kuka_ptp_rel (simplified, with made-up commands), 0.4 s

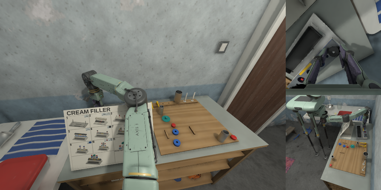R joints 12 102 -94 61 -77 92 -94, 838 215 877, 0 0 -100, 59 81 0, 37. Torso joints 612. Base. Head -9 34. Camera 244 -13 1361, 82 -12 -55, -15 -99 0

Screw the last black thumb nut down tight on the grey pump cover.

PTP_REL {A1 -0.04, A2 -1.28, A3 2.13, A4 -0.35, A5 -2.01, A6 1.30, A7 -45.28}
